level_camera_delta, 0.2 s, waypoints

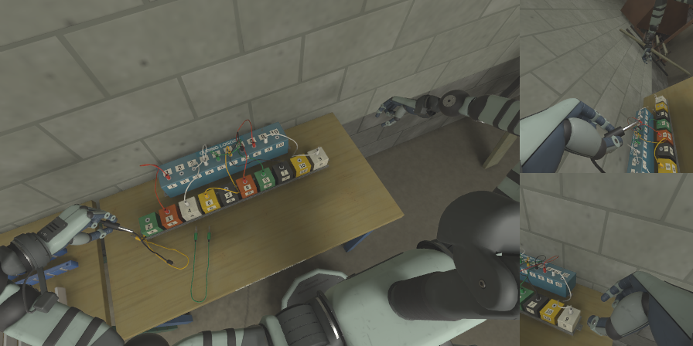R 347 725 560, -55 82 -16, -26 1 97, 16, tips 12 19 104, 13 59 105, 5 36 62, -8 34 56. L -341 524 164, 26 92 29, -44 38 -81, 3, tips 14 -28 105, 13 -50 105, 6 -38 52, -9 -36 47. Base. Camera 1915, -6 89 46, 100 6 0

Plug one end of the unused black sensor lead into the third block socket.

R500500500500500500500t500500500i500500500m500500499r500500500 L500500500500500500497t500490497i502511496m500500501r500501501 B500500500
